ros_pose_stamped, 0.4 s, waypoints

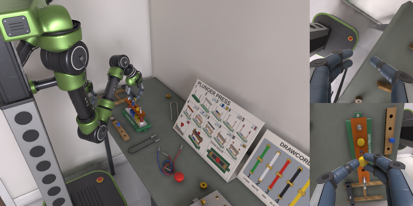R 407 -25 939, -3 0 -100, -100 0 3, 6, tips 0 -12 144, 12 12 146, -12 11 146. L 218 249 810, 0 0 -100, 91 41 0, 33, tips 0 26 146, 12 -25 146, -12 -25 146. Base. Camera -43 -1072 1679, 39 72 -57, 87 -50 -4
right_pose: {position: {x: 0.4068, y: -0.0251, z: 0.9391}, orientation: {x: 0.708, y: -0.706, z: -0.011, w: 0.013}}
right_gripper: {position: 0.0064}
right_thumb: {thumb_x: 0.0000, thumb_y: -0.0118, thumb_z: 0.1437}
right_index: {index_x: 0.0115, index_y: 0.0125, index_z: 0.1456}
right_middle: {middle_x: -0.0115, middle_y: 0.0110, middle_z: 0.1455}
left_pose: {position: {x: 0.2178, y: 0.2488, z: 0.8099}, orientation: {x: -0.545, y: -0.838, z: -0.001, w: 0.001}}
left_gripper: {position: 0.0331}
left_thumb: {thumb_x: 0.0000, thumb_y: 0.0257, thumb_z: 0.1456}
left_index: {index_x: 0.0115, index_y: -0.0246, index_z: 0.1462}
left_middle: {middle_x: -0.0115, middle_y: -0.0245, middle_z: 0.1462}
base: {forward: 0.0000, left: 0.0000, turn_left: 0.000}

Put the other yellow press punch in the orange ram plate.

right_pose: {position: {x: 0.4071, y: -0.0249, z: 0.9122}, orientation: {x: 0.708, y: -0.706, z: -0.021, w: 0.026}}
right_gripper: {position: 0.0000}
right_thumb: {thumb_x: 0.0000, thumb_y: 0.0018, thumb_z: 0.1376}
right_index: {index_x: 0.0115, index_y: -0.0011, index_z: 0.1399}
right_middle: {middle_x: -0.0115, middle_y: 0.0000, middle_z: 0.1406}
left_gripper: {position: 0.0329}
left_index: {index_x: 0.0115, index_y: -0.0247, index_z: 0.1461}
left_middle: {middle_x: -0.0115, middle_y: -0.0246, middle_z: 0.1462}
base: {forward: 0.0002, left: 0.0000, turn_left: 0.000}
